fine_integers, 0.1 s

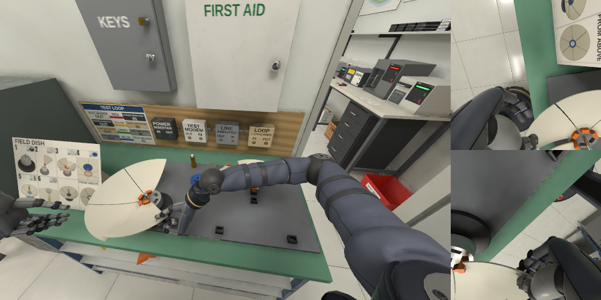R 426 98 1009, 26 94 -20, -44 -7 -89, 0, tips 15 39 124, 24 52 125, 7 52 125, -10 43 56, -22 42 51. L 507 365 1050, 4 -86 -50, 9 -50 86, 26, tips 15 -26 125, 23 -68 126, 7 -67 125, -10 -40 66, -21 -39 60. Base. Camera 133 -25 1469, 76 -24 -61, -30 -95 0
42598,9828,100942,-16697,6031,1088,0,1535,3917,12366,2440,5210,12513,678,5190,12504,-1011,4307,5577,-2185,4189,5057,50683,36475,105023,20925,1215,-112,2612,1513,-2636,12466,2340,-6765,12571,650,-6732,12536,-983,-4049,6615,-2137,-3887,5974,0,0,0

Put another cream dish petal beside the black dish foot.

42684,9720,100041,-16639,5942,1014,0,1712,5738,11591,2211,4427,12203,585,4499,12162,-1024,4333,5558,-2144,4190,5054,50675,36440,105038,20927,1215,-111,2623,1518,-2638,12467,2273,-6714,12580,631,-6776,12534,-987,-4058,6597,-2066,-3888,5920,1,0,0
